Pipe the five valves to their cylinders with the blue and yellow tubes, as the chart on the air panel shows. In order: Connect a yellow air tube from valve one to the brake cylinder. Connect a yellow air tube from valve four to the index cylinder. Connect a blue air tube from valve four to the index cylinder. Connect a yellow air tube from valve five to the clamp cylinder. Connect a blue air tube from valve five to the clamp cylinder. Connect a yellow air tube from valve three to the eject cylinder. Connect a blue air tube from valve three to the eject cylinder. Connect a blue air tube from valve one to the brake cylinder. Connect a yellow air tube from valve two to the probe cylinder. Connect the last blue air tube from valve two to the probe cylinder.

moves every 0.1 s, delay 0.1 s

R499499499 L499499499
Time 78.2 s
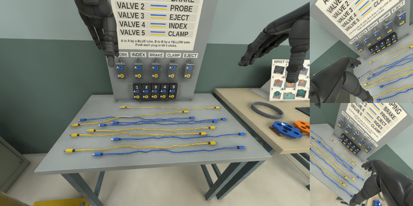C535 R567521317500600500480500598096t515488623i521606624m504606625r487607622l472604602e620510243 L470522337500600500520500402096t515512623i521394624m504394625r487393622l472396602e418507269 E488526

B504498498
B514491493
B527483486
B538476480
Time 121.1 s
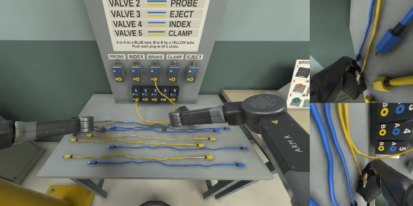C542 R552640370570569516477500597001t518535605i518559608m507544563r490541557l478542551e582563305 L383638345431570480528500404002t519465605i518441607m507455563r490459557l478458551e381561280 E500538

R501477491500499500500t502517490i504481488m500501499 L504462500500509499500t501487493i503515491m500499499r500499499l500500499e487481483
R501474486500495501500t501513493i503485491m500501498r500501498l500500499 L508456502501514498500t500492496i502511494m500499498r500499498e485479479
R501471484500490502500t500509495i502489494 L512455505501518497500t500493496i502509495m500500499r500499499e486480478
R501470483500487503500i502488494r500502499 L515456507501520497500r500499500
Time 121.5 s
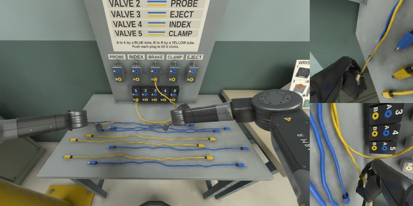C542 R552630365567570522469500595003t518535606i518559608m507546561r490542555l478542550e589556303 L386622347431572494508500400003t518466605i519441608m507454561r490458555l478458550e375553273 E500538

R501468483500485503500t500511495i502487493m500500501e530475484 L517457508500521497500m500501501
R501468483500485503500t501514493i503485492l500500501e529476482 L519458508500520497500t500490495i501512493
R501468483500485503500t501513493i502486492e528476480 L520458508501521497500t500491496i501510494
R501469483500486504500t501512494i503488493 L524462508501520496500t500492496i502510495
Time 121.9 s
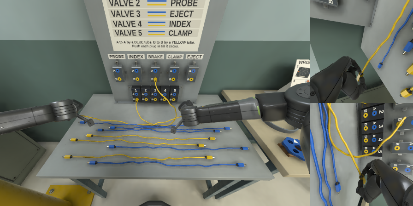C542 R552620360560573534452498588002t518535606i521558608m507546562r490543555l478542551e600547297 L392608351434574511484500401002t518466605i518441607m507455562r490457556l478458550e371549264 E500538

R501467483500486504500t501511495 L529465508501521496500t500490495i502511494
R502468483499485503500i496490494 L535471507500521496500t500491495
R500468484499485503500l501500500 L539474506501521497500t500490495
R494471487500485503500t503512494i498488493 L542480506501521497500t501488494i503513492
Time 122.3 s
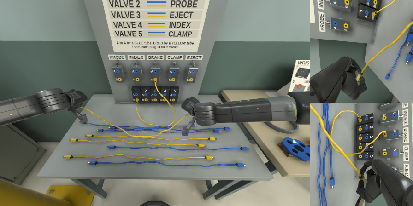C542 R551608355549575545436496577003t517535606i520559609m507546562r490544555l478542551e611541287 L405597355443577529457503410002t518466605i518441607m507455562r490457556l478458550e370546262 E500538

R487476492500485504500t502511495i500489494e510487485 L544486504501520496500t501486492i503515490
R481490502500485503500 L545490504500520496500t501490495i503512493e505495509
R477504511499485503500 L545491504500521496500t500493496i502509495e506493510
R476515517500486503500 L545491505501521496500t500491496i499510494e508491512
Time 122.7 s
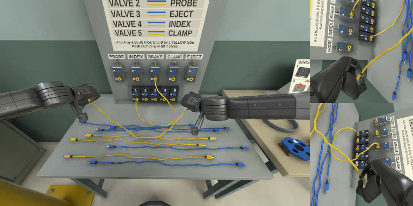C542 R543604356534577554421493560003t518534606i518558608m507546562r490544555l478542551e613538284 L425592358459579545432506427002t517466605i521442608m507455562r490457556l478458550e371544265 E500538

R477519518500485504500t501512494i502488493 L545492504501521496500t501489495i498512493
R478519518500485504500t502515492i503486492 L546492503501520496500t501490495
R478518518500485503500t502517491i504484490 L545491503501520496500t501491496i502510494
R478519518500485503500t502519489i504482488 L546492503500521496500t501492496
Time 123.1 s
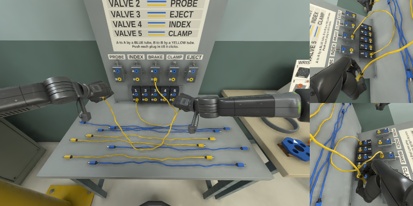C542 R533611364520578559411490544002t519535606i518558608m507546562r490544555l478542551e608542289 L443590360476580555415510448002t517466606i518441608m507455562r490457556l478458550e375541270 E500538

R478519518500485504500t502520488i504481487 L545492504500521496500t501491496e514489518
R479519519501485504500t502522486i505478485 L545492506501521496500t502489494i503512492e518488521
R480519520501485504500 L544492508501521496500t502487493i503514491
R481519521500485503500 L542495514501521497500t502484492i502516490
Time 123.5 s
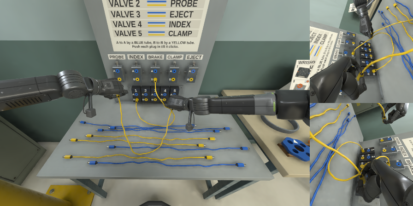C542 R524619372504579562404485525002t519535606i518558608m507546562r490544555l478542551e602547295 L461587362497581559405515474002t518466605i521442607m507455562r490457556l478458550e381537278 E500538

R483517523500485503500i505478484 L537497523501520497500t502483490i500518488
R485517524500485503500t502521487i505479486 L529501532501521496500t502481489i503520487e522539534
R489517525500486503500t501518490i504483489 L519505538500520496500
R491514524500487503500t501517490 L512507540501516496500
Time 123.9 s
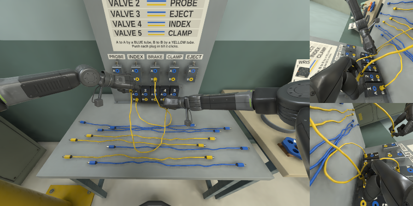C542 R519626380491579561402482508002t519535606i518558609m507546562r490544555l478542551e591549302 L472587373513581558402518497002t518466605i519442608m507455562r490457556l478458550e390548290 E500538

R493511522500489503500t501512493i503487492m500500499l500500499 L509506540501510498500i504519486
R496506519501493502500t500511495i502488494 L506504537
R498502517501496501500m500499500 L504502532501501500500
R500499514m500500501l500500501e487512505 L502501525
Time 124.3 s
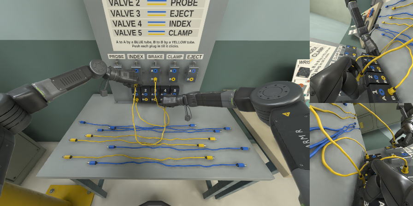C542 R516629389481578560402479497002t518534606i518558609m507545562r490544555l478542550e582553305 L475590390520580557402521506002t518466605i519442608m507455562r490457556l478458550e401557299 E500538

R500499511 L501500518t502483490i504518488
R500499506 L500499510i504517488
Lt501488494i503513492m500499499r500499499
R500499499 Lt500492496i502509494
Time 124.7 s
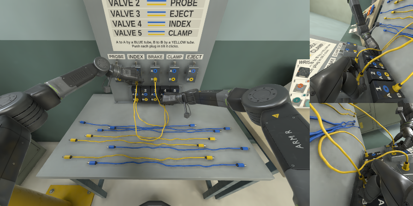C542 R516629392482578560402479497003t518534607i518558609m507545562r490544555l477542551e579556306 L475590393520580557402520506002t518466606i518442608m507455562r490457555l478458550e406558301 E500538

Lt500493497
Lm500500501
Li502509495r499500500
hold
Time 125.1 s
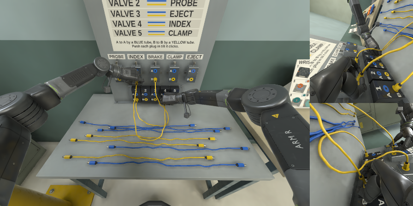C542 R516629392482578560402479497003t518534607i518558609m507545562r490544555l477542551e579556306 L475590393520580557402520506003t518466606i519442607m507454562r490456555l478458550e406558301 E500538

R501499503502499500500 L499498502500503500500
R501499506503498500500 L499498505501505500500
R501499507e496511501 L500499505
R500499505501499500500 L500500503500502501500
